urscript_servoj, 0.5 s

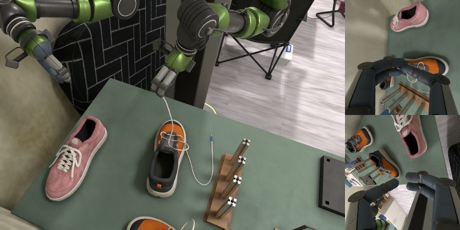R joints 39 -1 113 75 -110 117, 425 -290 272, 11 49 -87, -49 -73 -47, 13, tips 0 -16 129, 12 14 131, -12 14 131. L joints -38 -10 126 11 -110 23, 394 -40 252, 58 -38 -72, -74 13 -66, 0, tips 0 7 129, 12 -4 129, -12 -8 131. Torso joints 773. Base. Camera 810 71 790, -55 -8 -83, -22 98 4
servoj([0.6806, -0.0123, 1.9667, 1.3017, -1.9131, 2.0355]) # right
rq_move(229) # right
set_thumb([0.000, -0.016, 0.129]) # right
set_index([0.012, 0.014, 0.131]) # right
set_middle([-0.012, 0.014, 0.131]) # right
servoj([-0.6675, -0.1661, 2.2059, 0.1931, -1.9219, 0.3940]) # left
rq_move(255) # left
set_thumb([0.000, 0.007, 0.129]) # left
set_index([0.012, -0.004, 0.129]) # left
set_middle([-0.012, -0.008, 0.131]) # left
set_torso([0.773])
set_base([0.000, 0.000, 0.0000])

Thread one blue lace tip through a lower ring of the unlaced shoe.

set_middle([-0.012, 0.015, 0.131]) # right
servoj([-0.8038, -0.0634, 1.8508, -0.0702, -1.9398, 0.0090]) # left
set_thumb([0.000, 0.004, 0.127]) # left
set_index([0.012, -0.004, 0.128]) # left
set_middle([-0.012, -0.002, 0.128]) # left
set_base([0.000, 0.000, 0.0002])
